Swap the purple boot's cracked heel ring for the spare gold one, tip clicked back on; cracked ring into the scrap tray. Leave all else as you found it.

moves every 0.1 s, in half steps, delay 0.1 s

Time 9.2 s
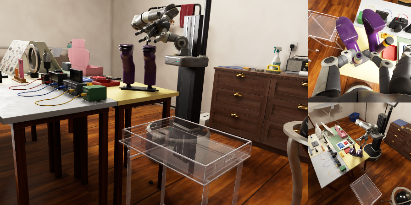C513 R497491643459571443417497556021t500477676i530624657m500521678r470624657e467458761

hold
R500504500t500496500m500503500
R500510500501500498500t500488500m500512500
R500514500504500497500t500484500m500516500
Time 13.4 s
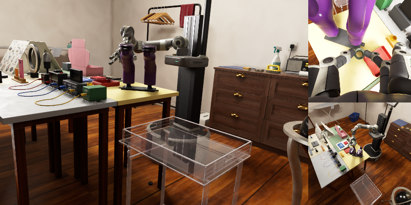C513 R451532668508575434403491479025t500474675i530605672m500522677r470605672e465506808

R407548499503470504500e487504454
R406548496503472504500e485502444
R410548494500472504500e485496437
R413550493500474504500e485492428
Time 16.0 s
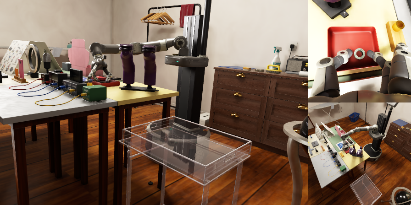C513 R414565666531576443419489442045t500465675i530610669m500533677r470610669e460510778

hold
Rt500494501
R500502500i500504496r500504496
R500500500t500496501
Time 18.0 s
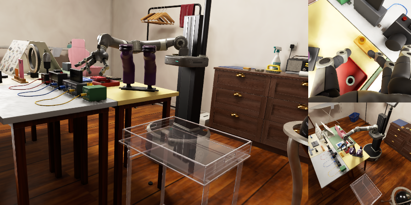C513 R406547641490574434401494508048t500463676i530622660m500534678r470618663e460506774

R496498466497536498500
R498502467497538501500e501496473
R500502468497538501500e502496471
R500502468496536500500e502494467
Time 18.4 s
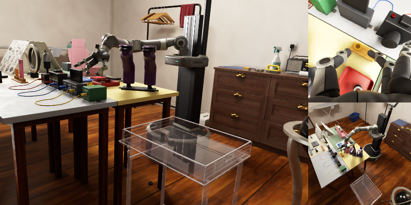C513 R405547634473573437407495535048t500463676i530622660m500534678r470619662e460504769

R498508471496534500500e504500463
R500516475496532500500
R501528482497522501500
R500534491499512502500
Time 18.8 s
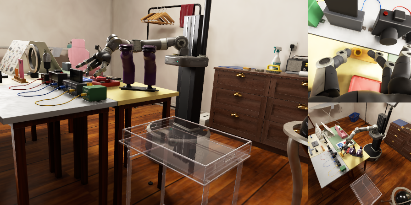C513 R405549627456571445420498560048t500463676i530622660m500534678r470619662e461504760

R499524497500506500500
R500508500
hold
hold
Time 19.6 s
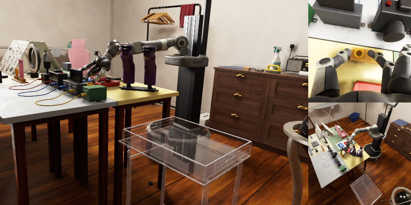C513 R404557625454571446422497563048t500463676i530622660m500534678r470619662e462507757

R499524497
R500518500
hold
hold
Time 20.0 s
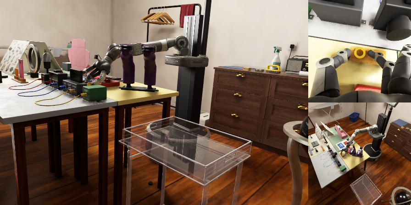C513 R403562624454570446422497563048t500463676i530622660m500534678r470619662e462510756

R500500500
hold
Rt500505499i500503497m500496500
R500498500t500513499m500488500
R498498499
R498498499501500498500t500503499i500503497m500496499r500505495
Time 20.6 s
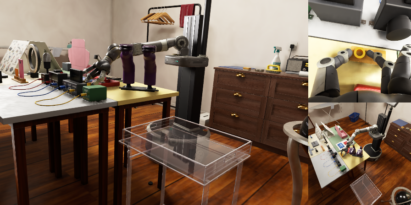C513 R403562624454570446422497563032t500471676i530621660m500526678r470619662e463510756

Rt500510497i500501499m500486495r500503498
Rt500517494i500498502m500473489r500499500
Rt500523491i500495504m500466485r500496503
Ri500493505m500469486r500492506
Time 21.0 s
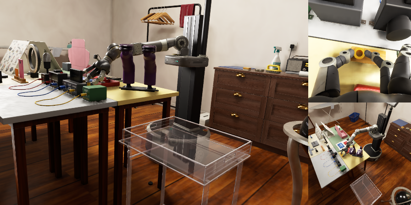C513 R403562624454571446422497563026t500473675i530618663m500522677r470619662e463510756

R502498501t500524491i500492506m500469486r500492506
R502484501i500492505r500492505e500500504
R503468506i500492505r500492505
R509448521500498500500r500492505
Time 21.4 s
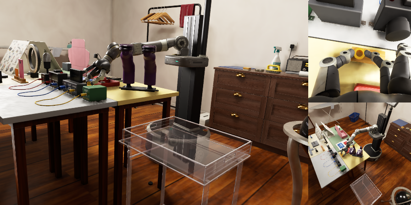C513 R404559625454571446422497563025t500474675i530608670m500522676r470608669e462509757

R516432536i500494504r500492505
R528430557500496500500i500494503r500492504
R536434570500494500500e489472581
R541440582501494498500e494474593
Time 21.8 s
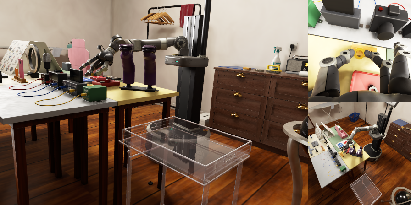C513 R408546634455570445421497561025t500474675i530602674m500522676r470600674e460503766

R545446584501494498500i500497501r500496502e499474589
R551446581501494498500i500496502
R559446576
R565446568501496498500i500496502
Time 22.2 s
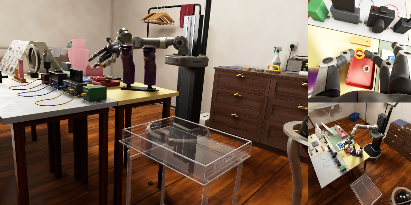C513 R420532654457570444419497558025t500474675i530597675m500522676r470595676e460495791

R573446559e512472561
R579446551500496500500
R587448541
R593448531
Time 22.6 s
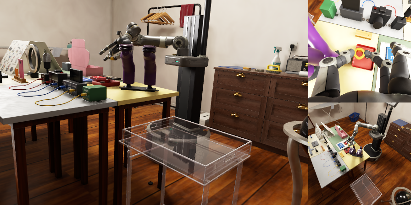C513 R437520666458570442418497557025t500474675i530595677m500522676r470595677e463488803

R599452520
R601456512e503462499
R602458506501498498500
R604460498
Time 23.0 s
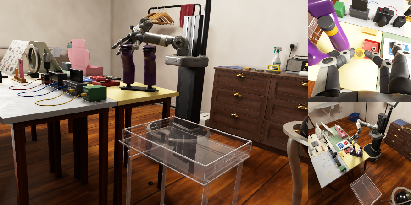C513 R459510670458570442417497556025t500474675i530595677m500522676r470595677e464479804

R604460494
R604462486
R603462479
R603464470
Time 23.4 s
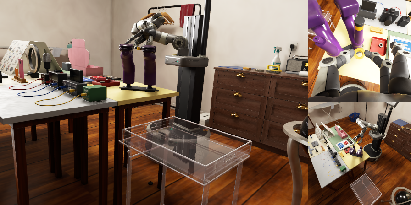C513 R481501667459570442417497556025t500474675i530595677m500522676r470595677e464466793

R598466463e506448407
R587470454
R573474447
R548484451
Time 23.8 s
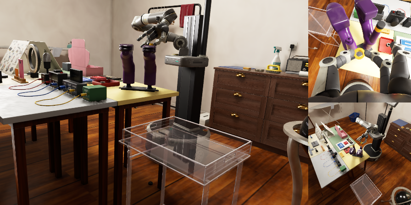C513 R501495658459570442417497556025t500474675i530595677m500522676r470595677e466455773

R520494461
R503498479
R499500493
hold
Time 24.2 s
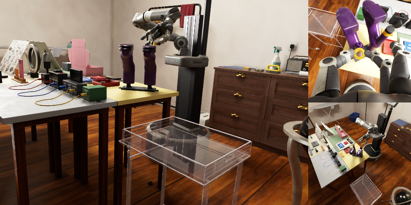C513 R503494652459571443417497556025t500474675i530595677m500522676r470595677e468453767

hold
R491500491
R485500478
R479502468
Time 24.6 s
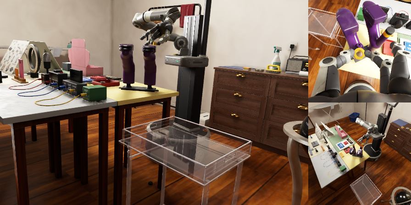C513 R502494651459571442417498556025t500474675i530595677m500522676r470595677e468453767

R475504466
R481504473
R487506482
R494506490
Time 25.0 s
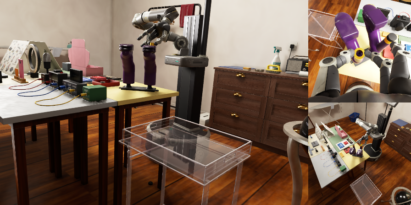C513 R498495644459571442417498556025t500474675i530595677m500522676r470595677e467454763

R497508496
R500510500
R500514500
R500516500m500469487
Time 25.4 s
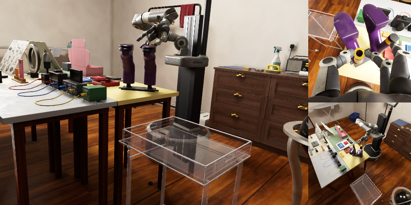C513 R497498643459571442417498556025t500474675i530595677m500522676r470595677e467455762

R500516500e495514497
R500516500
R499516502
hold
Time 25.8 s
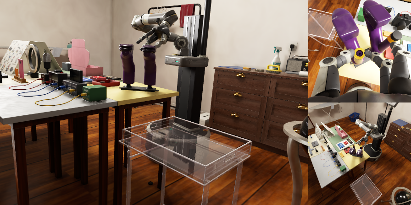C513 R497501643459571442417498556025t500474675i530595677m500523677r470595677e466458762

R500502500
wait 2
Rt500517494m500476491
Rt500506498m500491498
Rt500499500m500501500
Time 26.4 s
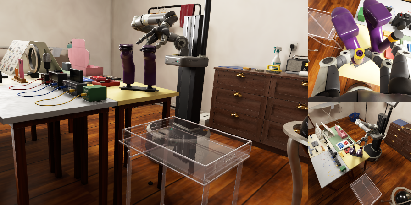C513 R497502643459571442417498556026t500474675i530595677m500523677r470595677e466458762

Rt500498500m500502500
Rt500497500m500503500
Rt500496500m500503500
Rt500488500i500515492m500512500r500514492
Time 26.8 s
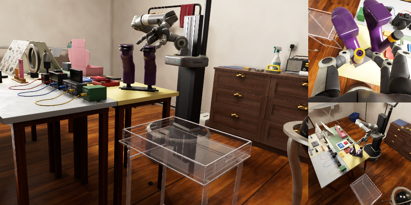C513 R497502643459571442417498556032t500471675i530595677m500526678r470595677e466458762

Rt500490500i500520488m500511500r500522487
Ri500521487r500523486
Ri500516489r500516489
Ri500512491r500510492
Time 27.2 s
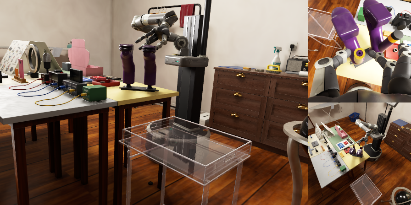C513 R497502643459571442417498556053t500461675i530616664m500537678r470619662e466458762

R500498500i500508494r500505495
Ri500504496r500505496
Rr500505496
R501498503i500502498
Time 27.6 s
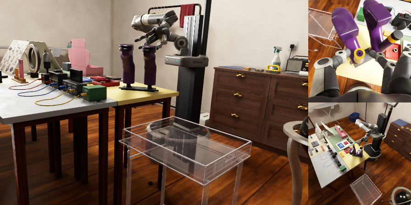C513 R497501643459571442417498556053t500461675i530621660m500538678r470621660e466458762

R505488507i500505496
R511478513i500505496r500501499
R526470523504504497500
R543472533505506496500
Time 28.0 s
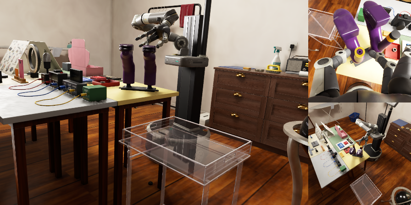C513 R500497646459571443418498557053t500461675i530625657m500538678r470625657e467455763

R568496526507510495500
R585526512509512491500e529472431
R596540487509510491500e532484406
R594540470508506493500e539490396
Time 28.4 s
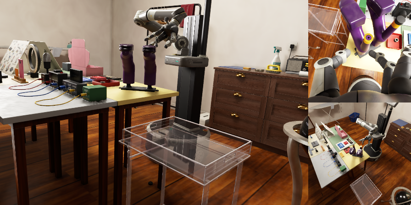C513 R517501649459576450422499563053t500461675i530624658m500538678r470625657e473449750

R591536459506504494500e545496394
R588534453506504494500
R585534446507502492500
R584532444507502492500
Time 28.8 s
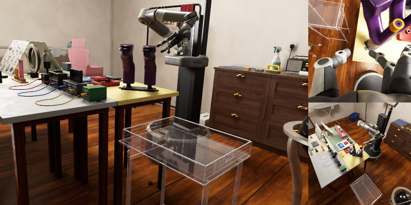C513 R535508641460580455424499565053t500461675i530624658m500538678r470625657e481448733

R582532443506502494500e557520410
R583532441506500494500
R581534440505500491500
R580534442504500493500
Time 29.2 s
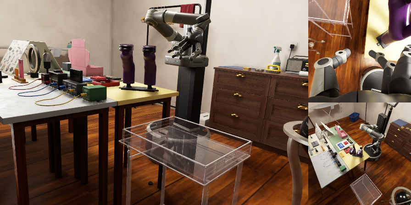C513 R555516626464585461425499566053t500461675i530623658m500538678r470625657e499452709

R577534447503500495500e563532436
R570530452500500496500e558532445
R553524463500500496500e545526461
R536514476
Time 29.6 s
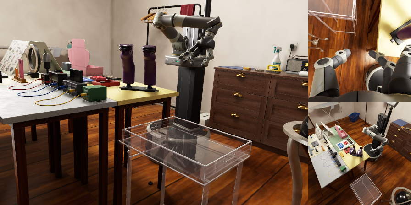C513 R570522617466586463426499567053t500461675i530623658m500538678r470625657e510457698

R517508489
hold
hold
hold
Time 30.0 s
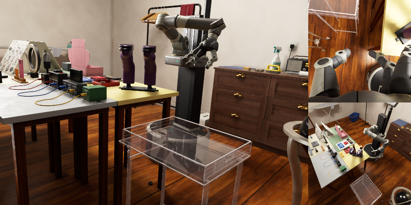C513 R573524614466587463426500567053t500461675i530623658m500538678r470625657e514459695

B499500500
B493500500
B481500500
B467500500
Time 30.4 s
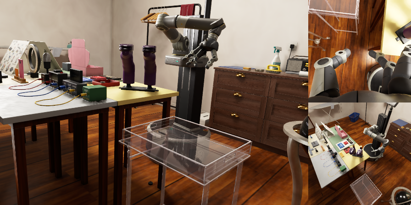C513 R576524616467587463426500567053t500461675i530623658m500538678r470625657e517459697

B455500501
R502498501 B446500501
B441500500
B439500500
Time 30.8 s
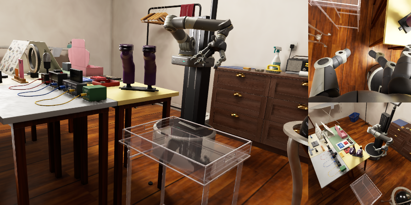C513 R592524628467587463425500567053t500461675i530623658m500538678r470625657e530459707

B441500500
B446500501
B455500501
B466500500
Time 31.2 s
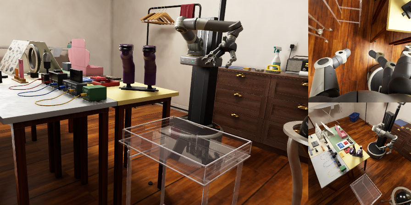C513 R614524644467586462425500567053t500461675i530623658m500538678r470625657e555459724

B479500500
B491500500
hold
hold
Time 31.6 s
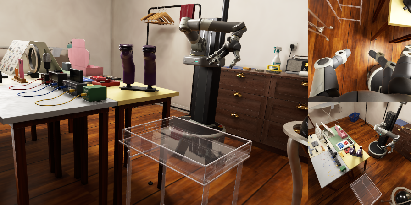C513 R618524647467586462425500567053t500461675i530623658m500538678r470625657e559459728

hold
hold
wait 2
R500504500
R500510500e500510500
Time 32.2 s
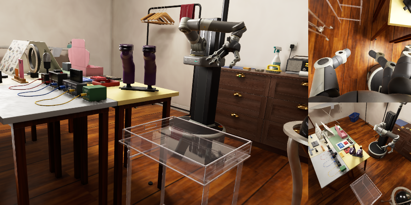C513 R618524647467587462425500567053t500461675i530623658m500538678r470625657e559459728

R500516500e500518500
R500522500e500524500
R500528500e500528500
R499534502e500534500
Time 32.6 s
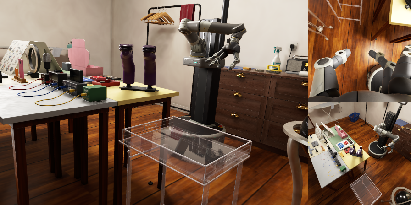C513 R618527647467587462425500567053t500461675i530623658m500538678r470625657e559463728

R499540502e500538500
R500544500e500542500
R500548500e500546500
R500548500e500546500
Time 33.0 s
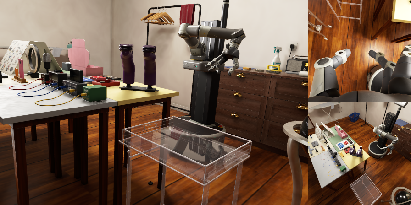C513 R618536647467587462425500567053t500461675i530623658m500538678r470625657e559471727

R500544500e500544500
R500542500e500544500
R500542500e500544500
R500544500e500544500
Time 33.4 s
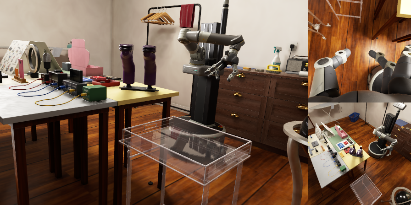C513 R618547647467587462425500567053t500461675i530623658m500538678r470625657e559481727

R500542500e500542500
R500540500e500540500
R499540502e500540500
R499538502e500540500
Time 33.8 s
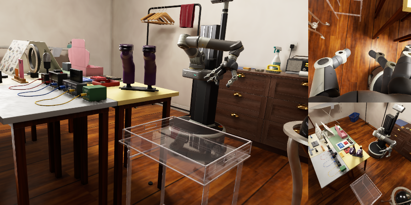C513 R618557647467587462425500567053t500461675i530623658m500538678r470625657e559493727

R500538500e500540500
R500540500e500540500
R500542500e500540500
R500540500e500540500
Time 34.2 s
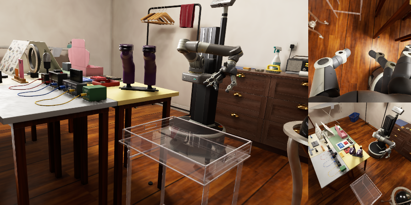C513 R618566647467587462425500567053t500461675i530623658m500538678r470625657e559502727

R500538500e500540500
R500538500e500540500
R500538500e500540500
R500538500e500540500
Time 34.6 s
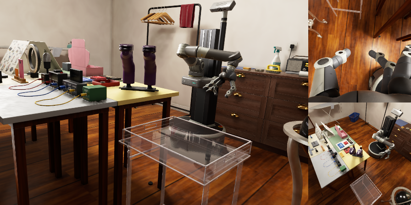C513 R618574647467587462425500567053t500461675i530623658m500538678r470625657e559508727

R499540502e500540500
R499540502e500540500
R500540500e500540500
R500538500e500540500
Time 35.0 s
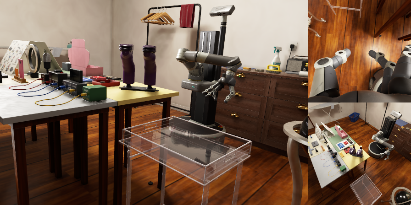C513 R618584647467587462425500567053t500461675i530623658m500538678r470625657e559519727

R500540500e500540500
R500538500e500540500
R500540500e500540500
R500538500e500538500
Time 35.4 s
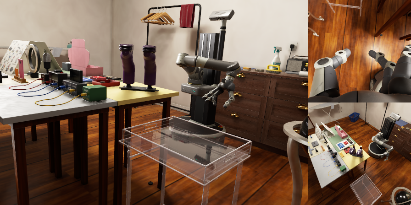C513 R618593647467587462425500567053t500461675i530623658m500538678r470625657e559528727

R500538500e500538500
R500538500e500538500
R500538500e500538500
R499536502e500538500
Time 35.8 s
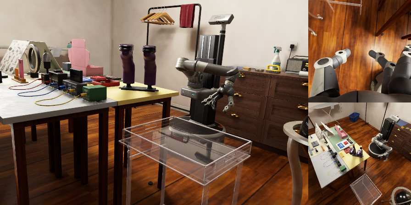C513 R618602647467587462425500567053t500461675i530623658m500538678r470625657e559537727

R499538502e500538500
R500538500e500538500
R500536500e500538500
R500536500e500538500
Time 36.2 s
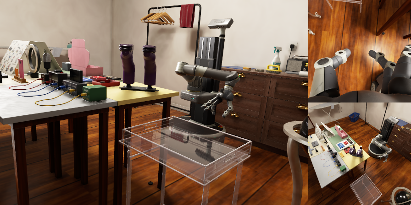C513 R618610647467587462425500567053t500461675i530623658m500538678r470625657e559545727

R500538500e500538500
R500538500e500538500
R500536500e500538500
R500532500e502536501
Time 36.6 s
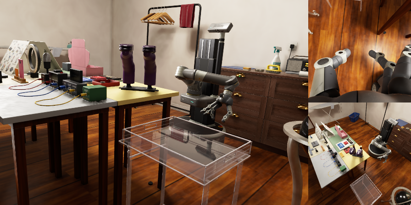C513 R618617647467587462425500567053t500461675i530623658m500538678r470625657e559551727

R500526500e501532503
R500518500e501524503
R499512502
hold
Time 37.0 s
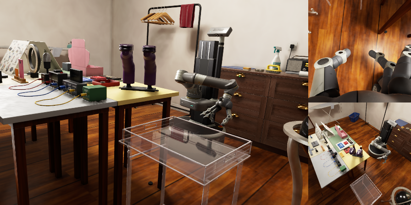C513 R618623647467587462425500567053t500461675i530623658m500538678r470625657e559558728

R500504500
hold
hold
hold
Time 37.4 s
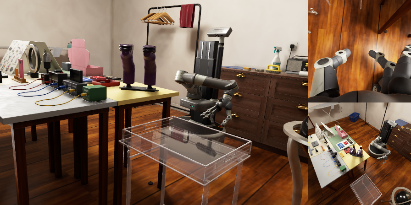C513 R618624647467587462425500567053t500461675i530623658m500538678r470625657e559559728

hold
R500508500e500510500
R500520500e500520500
R500530500e500530500
R500538500e500538500
